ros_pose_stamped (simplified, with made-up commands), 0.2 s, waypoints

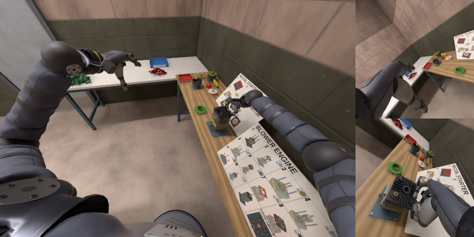R 745 -149 1031, 0 -1 -100, 96 28 0, 4, tips 13 33 106, 24 59 107, 7 45 66, -10 42 59, -22 41 53. L 519 330 1325, 47 -4 -88, -88 8 -47, 96, tips 15 13 123, 24 -106 124, 6 -106 126, -10 -40 66, -22 -39 60. Base. Camera 128 22 1555, 66 19 -72, 27 -96 0
right_pose: {position: {x: 0.7455, y: -0.1493, z: 1.0314}, orientation: {x: 0.601, y: 0.800, z: -0.004, w: 0.001}}
right_gripper: {position: 0.0044}
right_thumb: {thumb_x: 0.0131, thumb_y: 0.0329, thumb_z: 0.1061}
right_index: {index_x: 0.0242, index_y: 0.0594, index_z: 0.1074}
right_middle: {middle_x: 0.0065, middle_y: 0.0451, middle_z: 0.0657}
right_ring: {ring_x: -0.0099, ring_y: 0.0419, ring_z: 0.0590}
right_little: {little_x: -0.0217, little_y: 0.0408, little_z: 0.0534}
left_pose: {position: {x: 0.5185, y: 0.3296, z: 1.3254}, orientation: {x: -0.655, y: 0.716, z: -0.179, w: 0.161}}
left_gripper: {position: 0.0960}
left_thumb: {thumb_x: 0.0148, thumb_y: 0.0127, thumb_z: 0.1228}
left_index: {index_x: 0.0239, index_y: -0.1060, index_z: 0.1242}
left_middle: {middle_x: 0.0064, middle_y: -0.1059, middle_z: 0.1257}
left_ring: {ring_x: -0.0097, ring_y: -0.0402, ring_z: 0.0661}
left_little: {little_x: -0.0216, little_y: -0.0390, little_z: 0.0596}
base: {forward: 0.0000, left: 0.0000, turn_left: 0.000}

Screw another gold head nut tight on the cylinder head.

right_pose: {position: {x: 0.7454, y: -0.1488, z: 1.0321}, orientation: {x: 0.600, y: 0.800, z: -0.003, w: 0.001}}
right_gripper: {position: 0.0001}
right_thumb: {thumb_x: 0.0096, thumb_y: 0.0359, thumb_z: 0.1061}
right_index: {index_x: 0.0272, index_y: 0.0548, index_z: 0.1074}
right_middle: {middle_x: 0.0066, middle_y: 0.0442, middle_z: 0.0670}
right_ring: {ring_x: -0.0099, ring_y: 0.0418, ring_z: 0.0607}
right_little: {little_x: -0.0213, little_y: 0.0410, little_z: 0.0541}
left_pose: {position: {x: 0.5181, y: 0.3297, z: 1.3257}, orientation: {x: -0.655, y: 0.716, z: -0.179, w: 0.161}}
left_thumb: {thumb_x: 0.0148, thumb_y: 0.0128, thumb_z: 0.1231}
left_index: {index_x: 0.0238, index_y: -0.1063, index_z: 0.1242}
left_middle: {middle_x: 0.0064, middle_y: -0.1057, middle_z: 0.1256}
left_ring: {ring_x: -0.0098, ring_y: -0.0403, ring_z: 0.0654}
left_little: {little_x: -0.0206, little_y: -0.0391, little_z: 0.0591}
